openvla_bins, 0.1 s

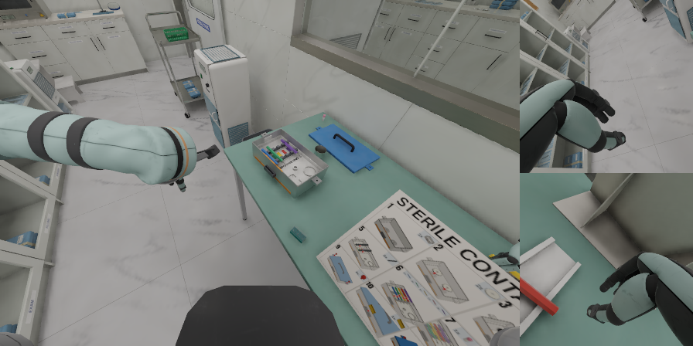R 595 228 440, 5 60 80, -88 40 -25, 13, tips 12 21 105, 13 57 105, 6 37 62. L -204 27 430, 0 63 78, 76 50 -40, 24, tips 12 -21 105, 18 -57 105, 4 -57 105. Base. Head 0 44. Camera 580, 0 -62 -78

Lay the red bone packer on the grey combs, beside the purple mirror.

139 140 126 128 126 127 40 128 128 128 128 128 128 128 128 128 128 128 128 128 128 128 73 128 128 128 128 128 128 128 128 128 128 128 128 128 128
